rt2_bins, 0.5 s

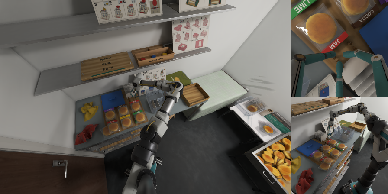R 365 -625 142, 20 14 -97, 88 -46 12, 20, tips 0 -17 200, 14 8 199, -14 8 199. Base. Head -68 56. Camera 5 -79 1096, 21 -51 -84, -93 -37 0

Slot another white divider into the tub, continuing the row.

0 175 98 128 142 121 72 226 128 128 128 128 128 128 128 128 128 128 128 128 128 128
